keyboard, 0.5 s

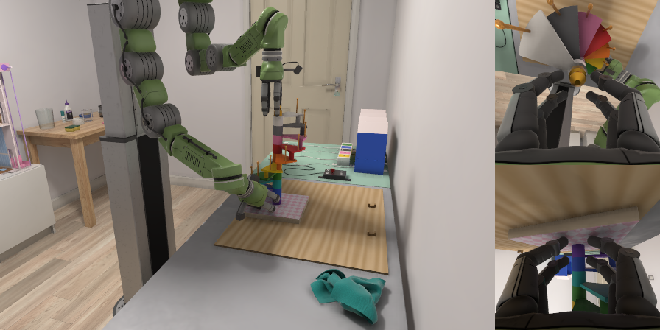R 55 480 1051, 44 61 66, -83 0 56, 28, tips 18 -21 146, 18 23 146, -18 22 146, -18 -22 146. L 74 188 1110, 0 100 1, -16 1 -99, 39, tips 18 27 147, 18 -28 147, -18 -23 147, -18 23 147. Base. Camera 1310, 0 31 95, 100 1 0

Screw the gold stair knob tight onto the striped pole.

L> d1 s7 q23 x5 thumb 0 -1 0 index 0 2 0
